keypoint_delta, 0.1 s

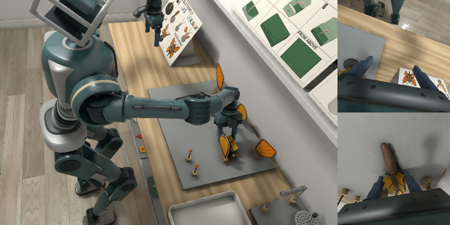R 351 954 760, 11 93 -36, 96 0 29, 55. L -6 723 1147, 0 100 0, -38 0 92, 110. Base. Camera 1003, 7 73 68, 99 -10 0

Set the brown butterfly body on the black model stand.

R499496503510501503491501497 B500500500
